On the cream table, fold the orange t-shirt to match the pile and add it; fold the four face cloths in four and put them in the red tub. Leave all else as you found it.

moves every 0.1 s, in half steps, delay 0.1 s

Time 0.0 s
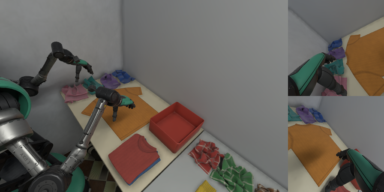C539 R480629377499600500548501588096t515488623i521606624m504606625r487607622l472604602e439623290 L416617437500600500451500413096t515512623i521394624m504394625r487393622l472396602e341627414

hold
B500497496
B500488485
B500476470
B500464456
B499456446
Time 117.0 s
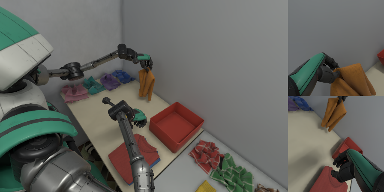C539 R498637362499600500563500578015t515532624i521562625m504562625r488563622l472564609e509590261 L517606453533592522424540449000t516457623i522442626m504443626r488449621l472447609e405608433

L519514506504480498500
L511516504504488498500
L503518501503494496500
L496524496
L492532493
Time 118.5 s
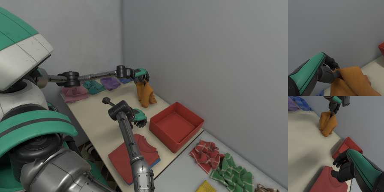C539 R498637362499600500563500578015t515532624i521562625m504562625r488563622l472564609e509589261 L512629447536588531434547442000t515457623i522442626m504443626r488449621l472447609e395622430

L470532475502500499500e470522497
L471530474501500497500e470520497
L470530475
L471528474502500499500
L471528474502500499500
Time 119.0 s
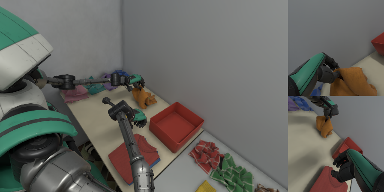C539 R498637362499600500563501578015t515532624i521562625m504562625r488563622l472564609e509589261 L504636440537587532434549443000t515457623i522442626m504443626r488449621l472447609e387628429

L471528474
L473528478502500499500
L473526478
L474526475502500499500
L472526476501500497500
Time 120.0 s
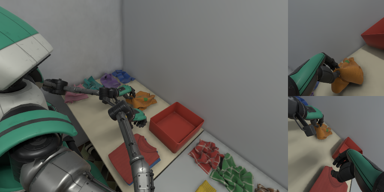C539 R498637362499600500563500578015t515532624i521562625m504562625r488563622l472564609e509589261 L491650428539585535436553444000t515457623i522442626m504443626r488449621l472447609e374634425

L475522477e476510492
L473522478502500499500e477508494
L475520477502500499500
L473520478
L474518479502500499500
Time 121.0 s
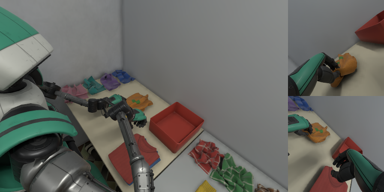C539 R498637362499600500563500578015t515532624i521562625m504562625r488563622l472564609e509589261 L477660417542583537437556446000t515457623i522442626m504443626r488449621l472447609e362638421

L475516477502500499500e484502495
L479516479e487500496
L481512485502500499500e489500496
L486508489
L489506492
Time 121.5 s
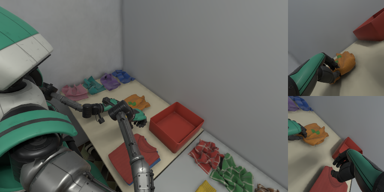C539 R498637362499600500563500578015t515532624i521562625m504562625r488563622l472564609e509589261 L472664412543582538438557446000t515457623i522442626m504443626r488449621l472447609e358639420

hold
hold
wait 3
Lt501489496i498512496m500506498
Lt500498499i499506498m500503499r500496500l500496500
Lt500506501i499501499m500500499r500493500l500495500
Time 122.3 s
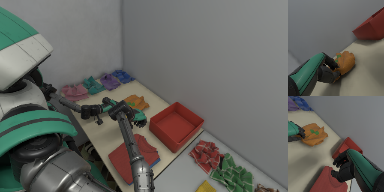C539 R498637362499600500563500578015t515532624i521562625m504562625r488563622l472564609e509589261 L471665411543582538438557446000t515458623i521442626m504443626r488449621l472447609e358639420

R501500502 L500500500499498498500t500506501m500500499l500495500
R502500504 Lt500510501i500495499m500495499r500492500l500494500
R502500504 Lt500506501i500497500m500498500r500497500
R502498504499498498500 L499500498t500507500i500493500m500493500r500493500l500493500
R502498504 Lt500502500i500498500m500498500r500497500l500496500
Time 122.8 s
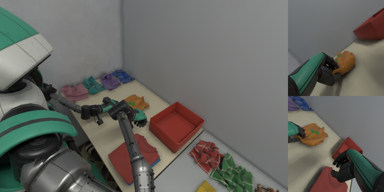C539 R498637362500600500562500578015t515532624i521562625m504562625r488563622l472564609e510590261 L471665411543582538439557446014t515468624i521439625m504439625r488439621l472438609e358639419

R503500505 Lt500506500i500493500m500493500r500493500l500492500
R503500505 Lt500501500i500498500m500498500r500498500l500497500
R503500505 Lt500506500i500494500m500494500r500494500l500493500
R504498507t500499500m500501500l500501500
R506500508e504494507 L497494499
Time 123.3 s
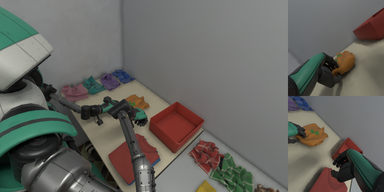C539 R499637364500600499562500578015t515532624i521562625m504562625r488563622l472564609e510590263 L471665411543582538439557446028t515475624i521432625m504432625r487431621l472429610e358639419

R508500512t500498500i500501500m500502500r500501500l500502500 L497486499498502501500
R511500517500498500500m500501500 L493472499494506505500
R513502522498496501500t500498500i500502500m500502500r500502500l500502500 L491458500492508511500
R518502527498494501500 L488452504490508512500
R519502529498494501500t500499500i500502500 L489454505491510513500
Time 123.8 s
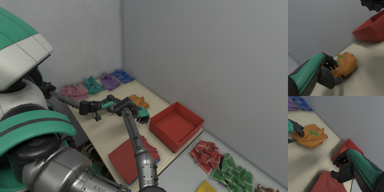C539 R502638369500600499560501580020t515529624i521564625m504565625r488565622l472567609e512590267 L469657411540586532433551446031t515476624i521430625m504430625r487430621l472428609e357636422

R519500533498492501500t500499500i500501500l500501500 L491462509489512514500
R516502537499492503500i500501500m500501500r500501500 L496470515489512514500
R515502544499492503500 L504478525489514514500
R515504548498492501500t500499500i500501500l500501500 L512480537489516514500t500499500i500501500m500501500r500501500l500501500e504460536
R514504555498490501500 L518480549490516516500e508456538
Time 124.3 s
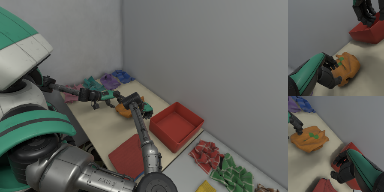C539 R506638378498600497554504584022t515528624i521566625m504566625r488566622l472568609e514592276 L469651415532593520422537451031t515476624i521430625m504431625r487430621l472428609e356628430

R512506561496488502500t500499500m500501500r500501499l500501500 L523482555489516519500
R512504564496488502500 L528482560489518519500t500497500r500501500l500501500
R511506566496488502500r500501500 L531484563489520519500t500499500
R509506567498488501500e503500564 L533484566491518518500t500497499i500501500l500501500
R510508569498488501500t500499500i500501500l500501500 L535488565491518518500t500500501i500500501r500501500
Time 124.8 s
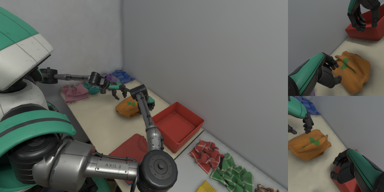C539 R509640394496600493545508589023t515528624i521566625m504567625r488567622l472569609e516593292 L475647430518598508410519461027t515474624i521431625m504431625r488431621l472429609e362619437

R511508566498490501500 L535490561493516517500t500498500i500500501l500501500
R512510564496490502500 L533492557493516517500t501493499i500503499m500502500
R511510562496492502500 L531496549495514516500t500501500i500501500m500501501
R512512561498492501500 L529500546494512514500t500502500i500501499m500501500
R513516563497492499500 L530506543496510513500
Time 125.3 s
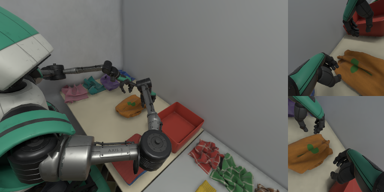C539 R512643411495599489537512592025t514527624i521567625m504567625r488567622l472569609e514594309 L483646444503600501404503473024t515472624i521433625m504432625r488432621l472430609e374615440

R514520564497490499500 L533510544496510515500
R513524567496490500500 L535514543496510515500
R513528567496492502500 L534518541496510515500
R513530563496494502500 L531522540498508514500
R513532558498494501500 L529524537500508513500l500501500
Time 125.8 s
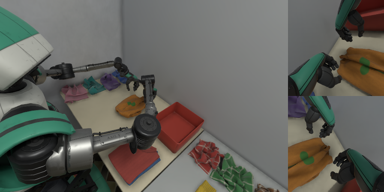C539 R516649427495599484530516594025t514527624i521567625m504567625r488567622l472569609e507596327 L491650454490599497402489482025t515473624i521433625m504433625r488432621l472430609e390612438

R511532548497494499500 L526524530500506509500t500498499i500499500
R509530540 L520524522499504507500t500500501
R504528527499498498500 L512524514500502504500t500498500
R503526514 L506522508t500493499i500503500m500502500
R501526506 L504524504t500501500i500501501m500500501
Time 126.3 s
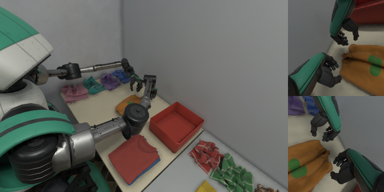C539 R517656436495598482526518595025t514527624i521567625m504567625r488567622l472569609e498598339 L495656460483599497403483485023t515471624i521433625m504433625r488432621l472431610e399610435

R501526502 L504524503
R499522503 L502522499m500499500
R501516502 L500516500500500500500
R500508500 L500510500
hold
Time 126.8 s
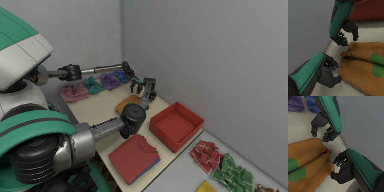C539 R518661437495598483527518595025t514527624i521567625m504567625r488567622l472569609e496600340 L496661460483599497403483485025t515473624i521433626m504433625r488432621l472431610e400611434

hold
R500500500
hold
hold
R500502500 L499502498
R500506500 L499506498
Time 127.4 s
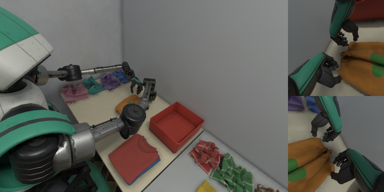C539 R518662437495598483527518595025t514527624i521567625m504567625r488567622l472569609e496600340 L496661460483599497403483485025t515473624i521433626m504433625r488432621l472431610e400612434

R500512500502498499500 L498514496
R500518500 L500518496
R500520500503500501500 L500520496502502499500
R500518500 L500520496501502497500
R500514500502500499500 L498516496e494502501
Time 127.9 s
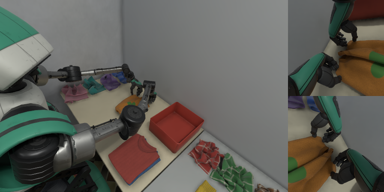C539 R518666437495599484526517595025t514527624i521567625m504567625r488567622l472569609e495602340 L496666459484599498402484486025t515473624i521433626m504433625r488432621l472431610e399613433

R500510500 L499510498
R500506500502500499500 L500504500
R500502500
hold
hold
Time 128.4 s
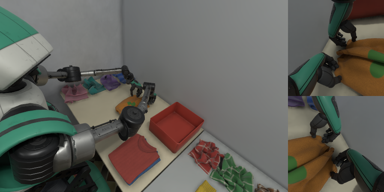C539 R518667437496599485526516595025t514527624i521567625m504567625r488567622l472569609e495603340 L496667459484599498402484486025t515473624i521433626m504433625r488432621l472431610e399613433

hold
R500500500 L499500498
R500502500 L499502498
R499506498 L499504498
R499506498 L498506501
R499506498 L500506500
R499506498 L500506500
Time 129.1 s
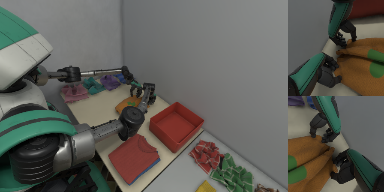C539 R518669437496599485526515595025t514527624i521567625m504567625r488567622l472569609e495604340 L496669459484599498402484486025t515473624i521433626m504433625r488432621l472431610e399614433

R499506498 L499504498
R499506498 L497506499
R499506498 L497506499
L498508501
R499508498
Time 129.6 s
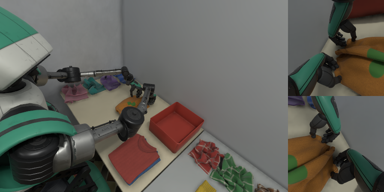C539 R518669437496599486526515595025t514527624i521566625m504567625r488567622l472569609e495604340 L496669459485599498402485486025t515473624i521434625m504433625r488432621l472431610e399614433

Li500499500
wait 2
R501506497t501503500i500500501r500496500l500496500 Lt500497499i500501500r500505500l500504500
R500506496t501510498i500496499m500498499r500495500l500494500 L496508500t501489497i500504499m500502499r500506500l500506500
Rt502517495i500492498m500495499r500495500 Lt501482495i500508498m500504499
R500508496t502518494i500491497m500494498r500497500l500497500 L496506500t502482495i500508498m500505499
R498504496r500498500l500498500 L496504500t501488496m500504499r500501500
